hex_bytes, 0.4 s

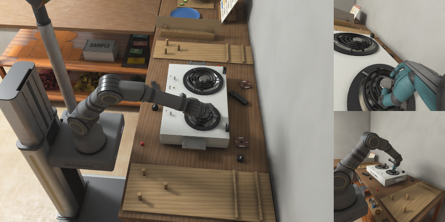R 155 1040 923, -15 92 35, 92 0 40, 21, tips 13 16 91, 14 63 91, 5 36 62. Base. Camera 1140, 0 74 67, 100 0 0

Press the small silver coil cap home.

86F7FF6EE800800800BF68008008008008008008007FD80E800800800
